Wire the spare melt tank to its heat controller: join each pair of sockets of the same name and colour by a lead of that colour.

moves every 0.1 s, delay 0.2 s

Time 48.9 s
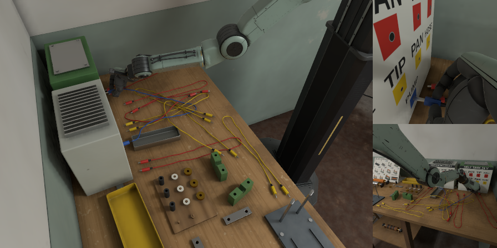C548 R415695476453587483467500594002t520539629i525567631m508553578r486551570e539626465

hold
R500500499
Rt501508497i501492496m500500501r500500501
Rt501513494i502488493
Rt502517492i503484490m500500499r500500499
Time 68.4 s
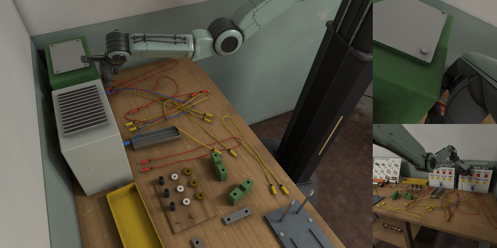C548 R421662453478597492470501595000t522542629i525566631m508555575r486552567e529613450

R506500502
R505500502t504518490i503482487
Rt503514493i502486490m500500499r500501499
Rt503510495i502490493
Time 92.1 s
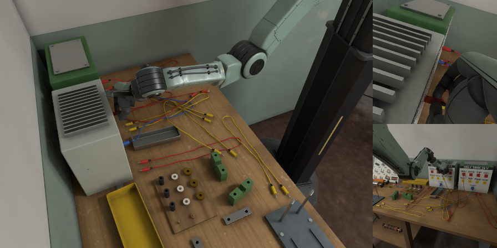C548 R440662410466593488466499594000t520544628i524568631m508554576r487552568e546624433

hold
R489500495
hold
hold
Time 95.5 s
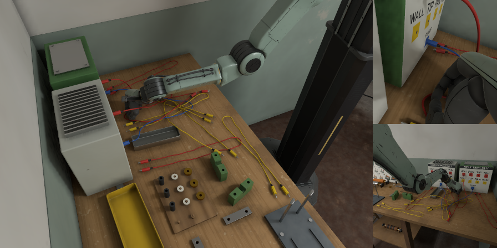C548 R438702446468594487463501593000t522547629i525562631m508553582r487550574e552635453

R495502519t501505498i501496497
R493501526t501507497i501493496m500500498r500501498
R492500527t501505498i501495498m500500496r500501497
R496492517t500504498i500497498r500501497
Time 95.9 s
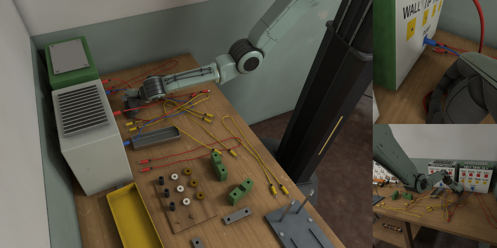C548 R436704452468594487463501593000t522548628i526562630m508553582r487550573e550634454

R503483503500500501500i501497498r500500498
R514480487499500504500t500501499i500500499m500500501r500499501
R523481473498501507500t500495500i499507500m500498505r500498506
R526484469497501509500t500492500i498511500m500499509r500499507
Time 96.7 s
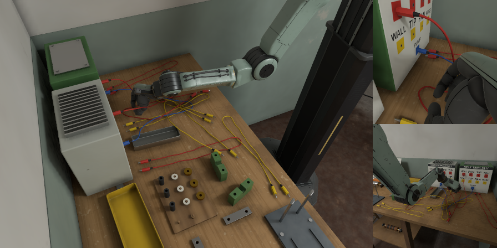C548 R445692444456588483464500593003t522540629i524573630m508552587r487549578e565643456

hold
hold
hold
hold
R495504495500500499500
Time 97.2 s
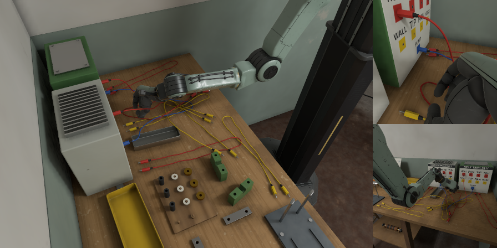C548 R447691441453587482464500593006t522539628i524574630m508553589r487548580e569644455

R490508491501500497500
R485513487502501496500
R483517486502501496500
R489517491501501497500
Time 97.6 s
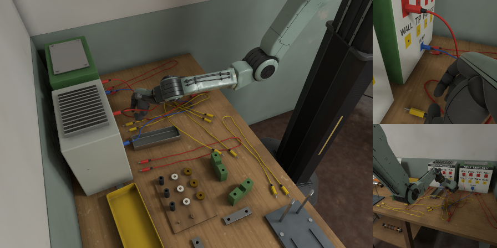C548 R444694439456588483465500593006t522539628i524574630m508553589r487548580e565643454

R497514497
R500509503
R499504506500499500500
R497503507
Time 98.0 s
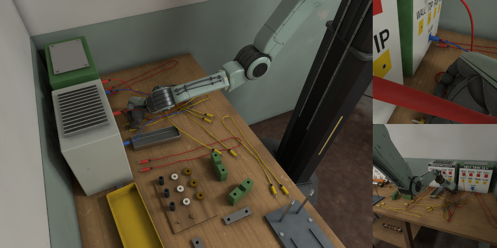C548 R441701436459590485466500594006t522539628i524574630m508553589r487548580e557637449

R497504508
R498505507t500499500
R499507505
hold
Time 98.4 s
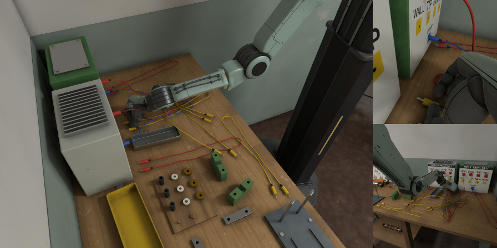C548 R439702439459590484465501594006t522539628i524574630m508553589r487548580e556637451

hold
R500506500t499500501
hold
hold
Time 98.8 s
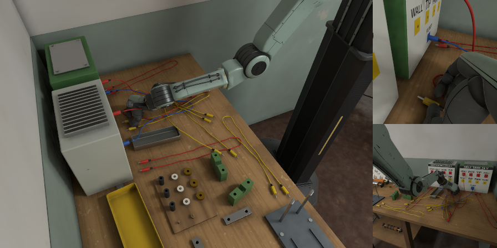C548 R439702440459590483465501594006t523538628i524574630m508553589r487548580e556637451

Rt499502500i500498500
Rt499505500i501495500
hold
Rt499504500i501495500
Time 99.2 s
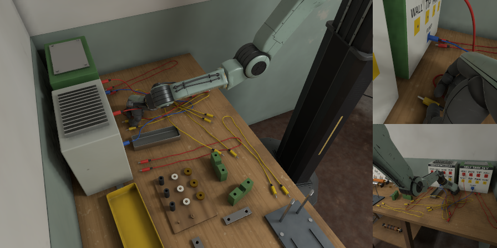C548 R439702440459590483465502594005t523539629i524573630m508553589r487548580e556637451

Rt498502500i500495500
Rt499499499i500498499
Rt500504498i501495497m500500497r500500497
Rt500508497i501492496m500499496r500500496
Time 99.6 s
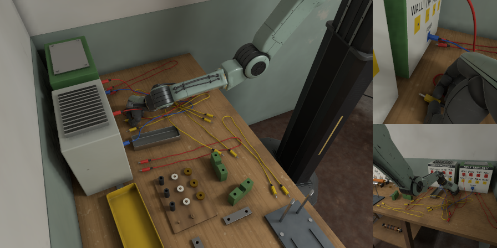C548 R439703440459590484465501594000t523543628i525569631m508553590r487548580e556637451

Rt500509497
Rm500500496r500500497
Ri502492496m500500496r500500497
Rm500500496r500500497
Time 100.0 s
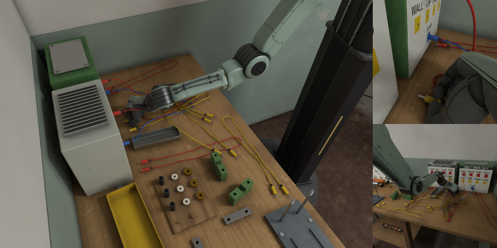C548 R439703440459590484465500594000t523544628i525568630m508552586r487549576e556637451

Rm500500496r500501497
Ri501491496m500500496r500501497
hold
Rm500501497r500501497
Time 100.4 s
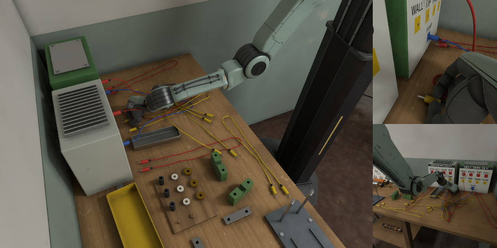C548 R439703440459590484465500594000t522544628i525568630m508552580r487549572e556637451

R501501500t501510496i502490495
R501495501t502514493i503487492m500501498r500501498
R502487502i503486492m500501499r500501499
R505474504500501500500t502511495i501489494m500501499r500501499
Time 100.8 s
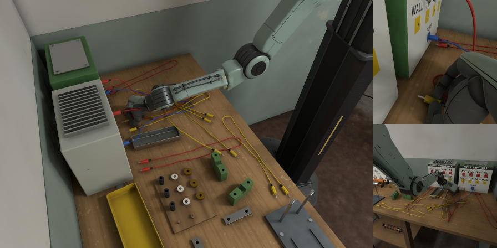C548 R439703440459590484465500594000t522544628i525568631m508553577r487550569e556637451

R510465507t501507497i497493496
R511460508t502508496i496492496
R511458509501500499500t502509495i499490494
R510458509501501499500t502511495i501488493
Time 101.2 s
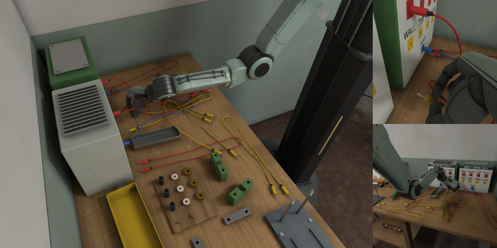C548 R443688442459590485466500594000t521544629i526568632m508554576r487551568e561641453

R509460510t503513494i502486492
R505463518500501499500t503515492i503485491
R500467527t503515492
R491478536
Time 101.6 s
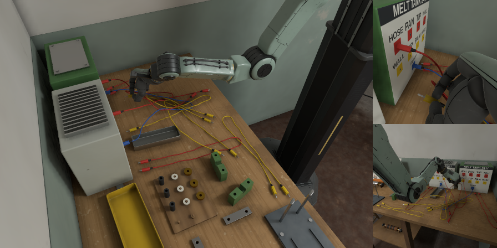C548 R446673446459590486467500594000t521544629i526568632m508554576r487551568e563642455

R483492542501500499500i500485490
R476503539
R472509531
R470514519500501500500
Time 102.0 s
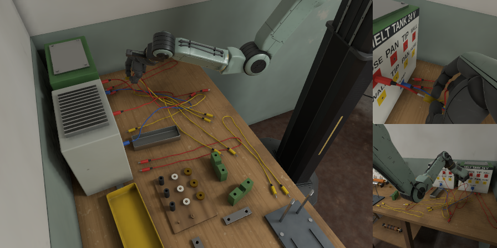C548 R441665463461591486467500594000t521544628i527567632m508554576r487551568e559640459

R470519507
R471521500
R473519496
R479515496
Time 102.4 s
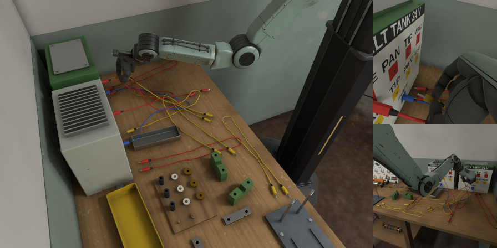C548 R428673470461591486468501595000t521544628i526568632m508554576r487551568e550635462

R486510497
R494505498
Rt503514493i501486491
Rt502509496i500490494
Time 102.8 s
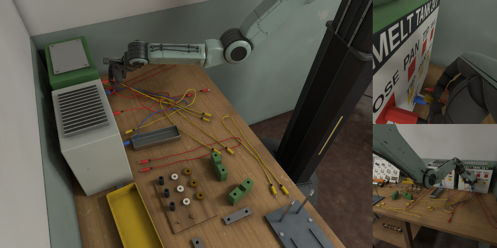C548 R420678469461591486468500595000t521544628i526568632m508554576r487551568e542628461

Rt502507497i500492495
hold
hold
hold
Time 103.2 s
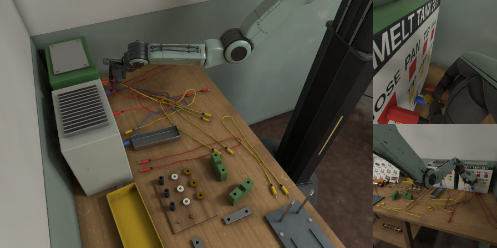C548 R420678469461591486468500595000t521544629i524568632m508554576r487551568e541628461

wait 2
R499500500501499498500
R498500500502498497500
R498499500502498496500
R499498500501498496500
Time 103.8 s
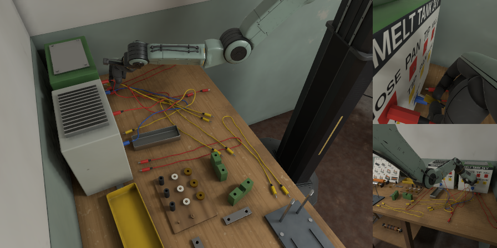C548 R420678469462591487467500594000t521544629i524568632m508554576r487551568e541628461

R499499500501498496500
R499499500502498496500t502509496i502491495
R498498500502498495500t502511495i502489494
R498499499502498495500t502512494i502488493
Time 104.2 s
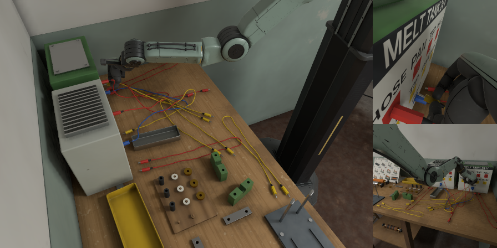C548 R420678469468594488464500593000t521544629i524568632m508554576r487551568e539626461

R498499499502498496500t503513493i503487492
R498499499502498496500t503514492i503486491
R496499499t503514493
R494499498
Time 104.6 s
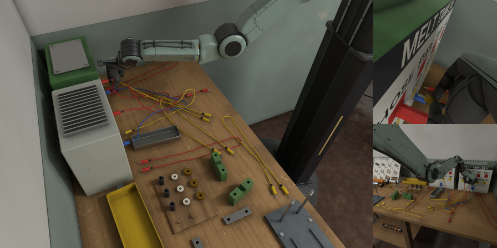C548 R420678469474596490461499592000t521544629i524568632m508554576r487551568e536623460

R494499497
R494499497
R495498497
R497498498
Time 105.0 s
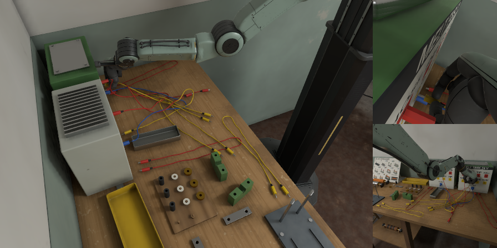C548 R418678468476597490459499591000t521544629i526568632m508554576r487551568e533620460

hold
R498499498
hold
Rt504517491i502483489
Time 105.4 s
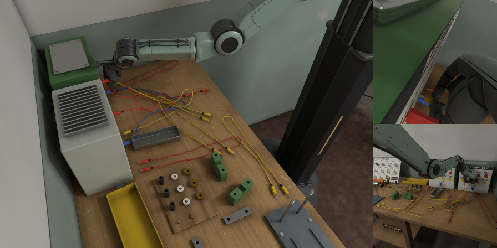C548 R417678468476596490459499591000t520544629i525568632m508554576r487551568e532619460

Rt505521488i504479486
Rt505522487i503478485
R497499497
R496499497
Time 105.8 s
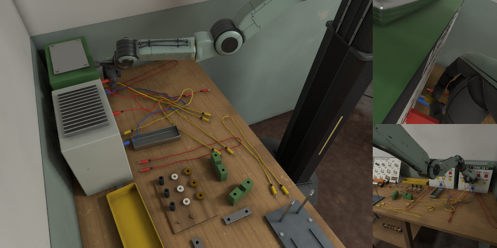C548 R417678468476596490459499591000t520545629i525568632m508554576r487551568e532619460

R495499497
R495499497
hold
hold
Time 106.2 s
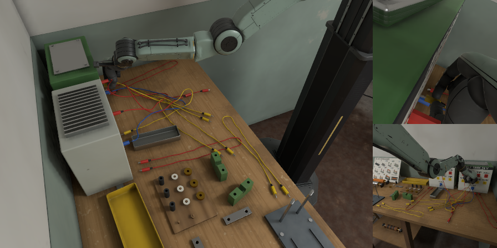C548 R417678468476597490459499591000t520545628i525568632m508554576r487551568e532618460

hold
R496499497499500502500t506520489i504479486
R496499497498500505500t505516492i503482489
R498499498497501507500t504513493i502485491
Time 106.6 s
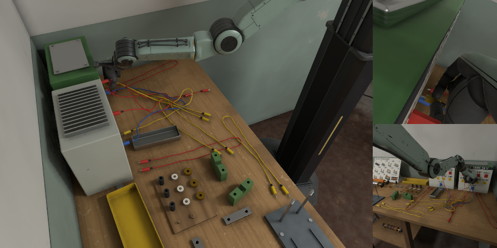C548 R417678468475596490459499591000t520545628i525568632m508554576r487551568e531618460

R499498498496501508500t504511494i502487492
R498498497495501509500t503510495i499488493
R499498497496500510500t503509496i495489493
R501500500496500509500t504508496i502490494
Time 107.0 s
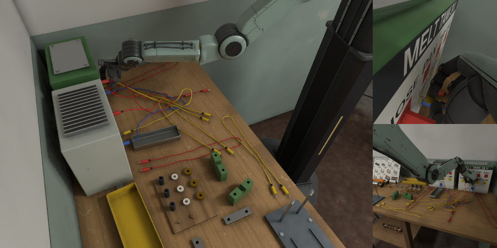C548 R416678467464592485460500592000t520545629i527568633m508554576r487551568e537624461

R501499500496500509500
R500500500496500509500t503507497i502491495
R500500500497500507500t502506497i501492495
R500499500499500502500t502504498i501494497m500499501
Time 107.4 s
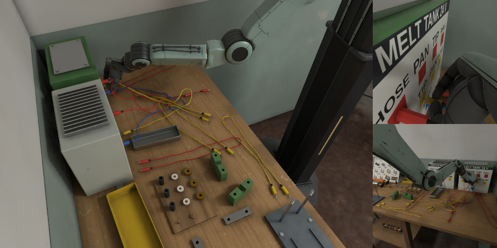C548 R415678467452585479460500592000t521544629i524568633m508554576r487551568e543630463

R500499500501500499500m500499502r500499502
R500499500501500498500m500499503
Rr500499503
Rm500500502
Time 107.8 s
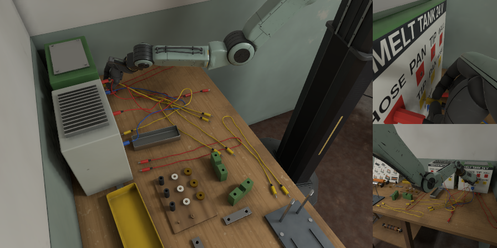C548 R415678467450584478460500592000t521544629i524568633m508553577r487551569e545632463

Ri501495497m500500502r500500502
Rt501505498i501494497m500500502r500500502
R500500500t502509496i502490494
Rt503513494i503487492m500500499r500500499
Rt503514493i503486491m500500497r500501497
R500500499t503515492i503485490
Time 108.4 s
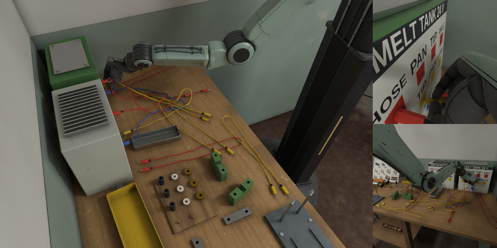C548 R415678467450584478460500592000t521544629i524568633m508553581r487550572e545631463

R498500498t503517490i503482488m500501497r500501497
R496500498t503513493i503486491
R495499497t503516492i503483490
R493499496t504518490i504481488m500500499
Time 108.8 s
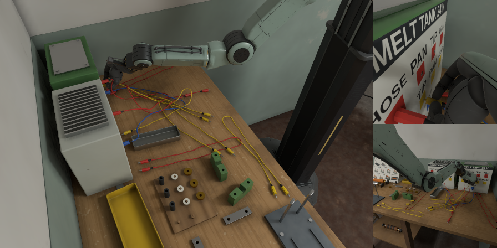C548 R415678467450584478460500592000t521544629i524568633m508553577r487551569e544631463

R492499495t505520488i503479485
R492499495t506522487i503477484
R492499495t507525485i505475482
R492499495t507526484i506474481
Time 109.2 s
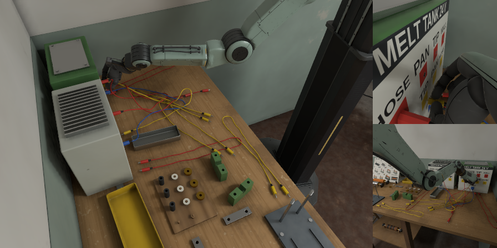C548 R414678467451584479460500592000t519545629i525568633m508554576r486551568e543630463

hold
hold
R496500498t507524485i506475482
R499500500t506522487i505477484r500500499
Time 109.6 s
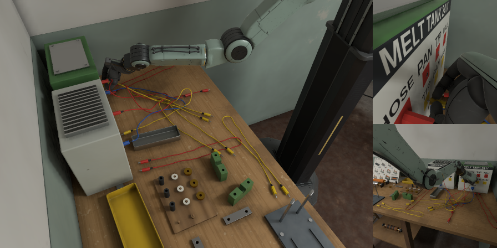C548 R413678466451584478460500592000t519545629i524568633m508554576r486551568e542629462

R500501500t505516491i504484489m500499503r500499502
R501501500t503503497i501496495m500499507r500497507
R502501500500501501500t503494500i500506498m500498510r500498507
R502500501499501503500t502493500i499507498r500499507
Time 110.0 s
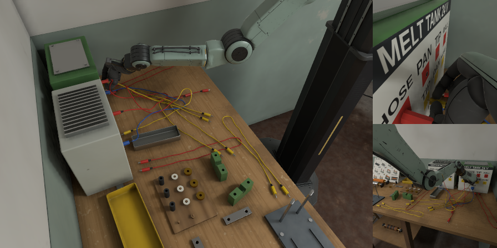C548 R413678466450584478460500591000t519545629i524568633m508554576r487551568e543630463

R502500501499500503500t502493500i499508499m500500504r500500506
R502501501499500503500t501495500i499503500m500500503
R502500500499501503500t501497500m499501504
R503501501498501503500i500499501
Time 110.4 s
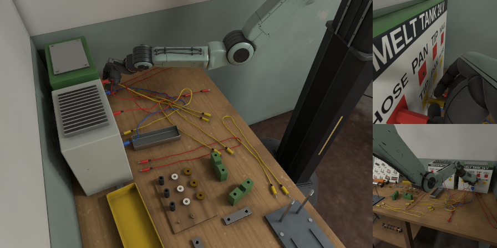C548 R414678467447582478460499592006t522539629i524575630m508552586r487549577e545631463

R503501501498501503500
R502501501499501503500t499500500i500499500
R502500500499500504500t499502500
R502501500499500504500
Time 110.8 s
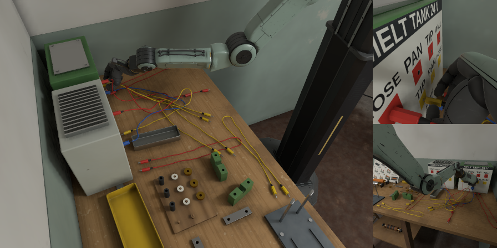C548 R415679467443579476461500592009t523536628i524575631m508553590r487549579e548634464

R502501501499501503500
R502500501498501503500
R502501501498500503500
R502501501499500503500
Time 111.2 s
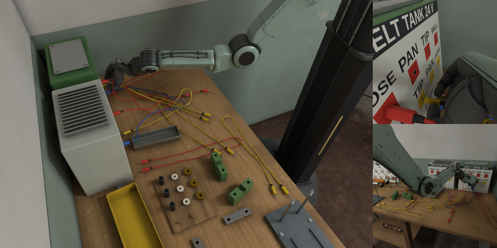C548 R415679467439575475462499593007t522538628i524575631m507553590r487549579e551636464

R503501501499501503500
R502501500499501504500
R502501500499500504500
R502501501498500503500
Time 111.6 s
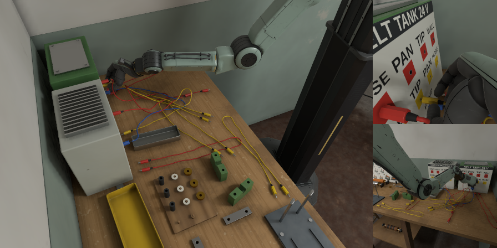C548 R416679467435571474463500593007t522538628i524575631m507553590r487549579e553638465

R502501501498501503500
R502501501499501503500
R502501500499501503500
R502500500499500503500
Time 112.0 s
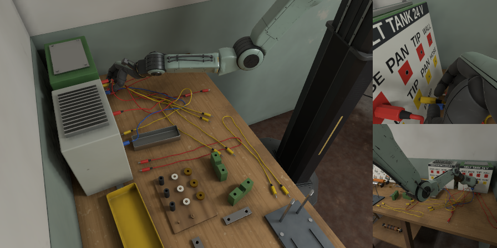C548 R417679468432568473463500593007t522538628i524575631m507553590r487549579e555639465

R501500500499500502500m501500500
hold
hold
hold
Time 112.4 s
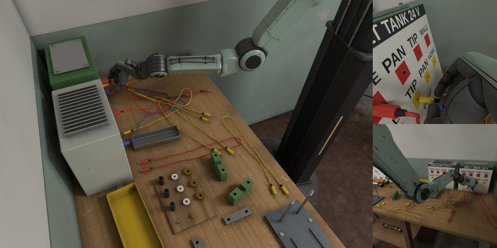C548 R417679468429565473464500593007t522538629i524575631m508553590r487549579e557640465

R502502502
R504503503t500501500i500498500m499500500
Rt500504500i501495500
hold
Ri501495500
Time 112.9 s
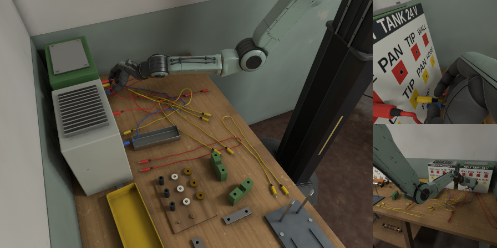C548 R418680468429565473464500593006t522538629i524574631m508553590r487549579e558640465

Rt500503500i500495500
R500500500i500495500
Rt500503500i500495500
Rt500504500i500499500
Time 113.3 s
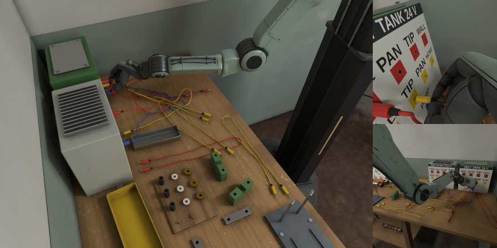C548 R418680468429565473464500593000t522542629i525568631m508553590r487549579e558640466

Rt500501499i500498498
Rt500504498i501495497m500500498r500500498
Rt501506497i502492496m500500496r500500496
hold
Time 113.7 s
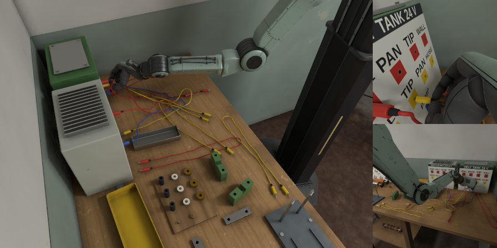C548 R418680468429565473464500593000t522544629i525567631m508552589r487549579e558640466

Rm500500496r500500497
Rm500500496r500500497
Rr500500497
Rm500500496r500501497
